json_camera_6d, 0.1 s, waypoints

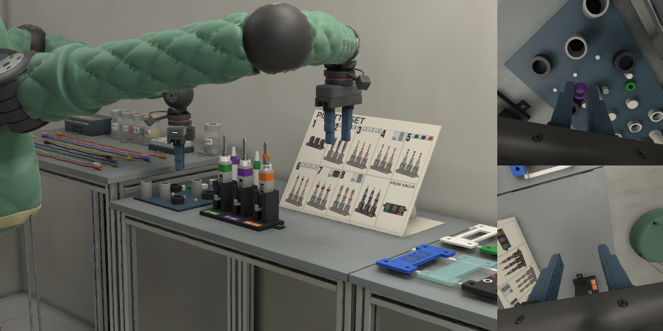R 202 -64 1861, 0 98 21, -71 15 -69, 46. L -199 -1 2386, 0 98 21, 13 -21 97, 17. Camera 591, 0 -98 -20
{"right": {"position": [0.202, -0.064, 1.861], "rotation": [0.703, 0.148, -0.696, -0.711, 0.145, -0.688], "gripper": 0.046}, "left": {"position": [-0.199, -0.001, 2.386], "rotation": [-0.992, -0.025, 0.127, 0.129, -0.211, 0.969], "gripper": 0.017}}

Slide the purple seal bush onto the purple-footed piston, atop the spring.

{"right": {"position": [0.202, -0.065, 1.861], "rotation": [0.703, 0.139, -0.697, -0.711, 0.146, -0.688], "gripper": 0.046}, "left": {"position": [-0.165, -0.060, 2.340], "rotation": [-0.992, -0.025, 0.126, 0.129, -0.201, 0.971], "gripper": 0.000}}
